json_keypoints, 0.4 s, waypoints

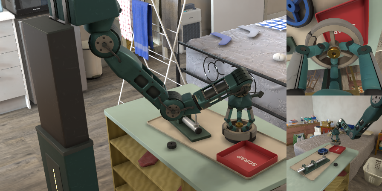R 524 -194 146, 0 1 -100, -71 -71 -1, 25, tips 0 -21 151, 18 10 151, -18 11 151. Base. Camera -615 -1295 998, 49 77 -41, 82 -57 -7
{"arm": {"points": [524.4, -195.2, 265.8, 540.2, -177.8, 145.9, 508.2, -210.0, 145.7], "thumb": [0.0, -20.9, 151.4], "index": [18.1, 10.4, 151.1], "middle": [-18.5, 10.7, 151.2]}, "base": [0.0, 0.0, 0.000]}

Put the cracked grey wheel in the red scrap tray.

{"arm": {"points": [525.0, -231.8, 207.9, 536.7, -222.4, 87.8, 512.3, -241.1, 87.9], "thumb": [0.0, -2.0, 142.3], "index": [-4.9, -3.6, 137.1], "middle": [5.5, -4.4, 137.2]}, "base": [0.1, 0.0, 0.000]}
